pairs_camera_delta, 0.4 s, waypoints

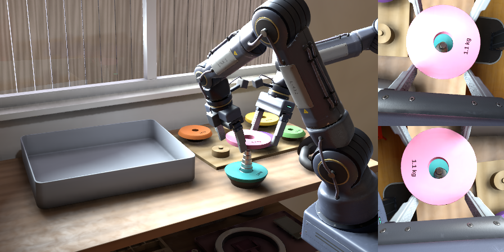R 221 29 1371, -31 94 15, -49 -30 82, 91. L 122 44 1317, 28 83 49, 50 31 -81, 91. Base. Camera 629, 2 -94 -34

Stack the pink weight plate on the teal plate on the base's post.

R: position x=-9 y=+42 z=+9 rotation rx=-0.8 ry=-0.6 rz=+1.7 grip=-1 | L: position x=+8 y=+44 z=+19 rotation rx=+0.3 ry=+1.0 rz=-1.5 grip=-2 | base forward=+0 left=+0 turn_left=+0.0
